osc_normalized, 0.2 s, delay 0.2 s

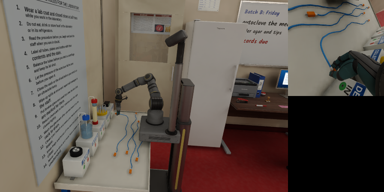R 407 -240 56, 18 -42 -89, -10 89 -44, 8, tips 12 30 104, 20 48 106, 5 51 105. Base. Camera 123 1341 813, 3 -94 -34, -100 -4 5

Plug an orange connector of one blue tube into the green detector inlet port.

[0.022, 0.000, 0.002, -0.004, -0.015, -0.020, 1.00, 0.000, 0.000, 0.000, 0.000, 0.000, 0.000, 0.000, 0.000, 0.000, 0.000, 0.000, 0.000]
